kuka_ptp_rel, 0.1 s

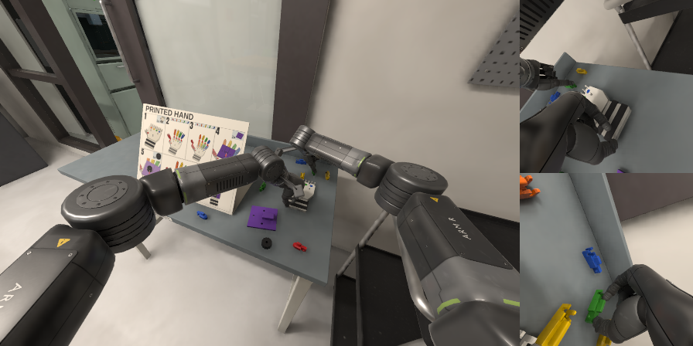R joints 92 35 -88 59 41 -81 43, 672 -409 27, -20 -44 -88, 91 -41 0, 16, tips 15 25 124, 15 68 125, 7 44 65, -10 43 58, -21 41 53. L joints 96 -9 -94 63 88 -49 5, 506 -232 27, 0 -1 -100, -37 93 -1, 5, tips 15 -32 125, 15 -62 125, 6 -44 74, -10 -40 66, -21 -40 60. Torso joints 213. Base. Head -14 32. Camera 143 -23 470, 76 -20 -62, -24 -97 3

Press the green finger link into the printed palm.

R: PTP_REL {A1 0.07, A2 0.09, A3 0.03, A4 0.16, A5 0.06, A6 0.06, A7 -0.21}
R: GRIP(20.3)
R: SET_index({index_x 0.1, index_y 0.9, index_z 0.1})
R: SET_middle({middle_x 0.0, middle_y 0.0, middle_z 1.5})
R: SET_ring({ring_x 0.0, ring_y -0.1, ring_z 1.5})
R: SET_little({little_x -0.2, little_y -0.5, little_z 1.4})
L: GRIP(6.5)
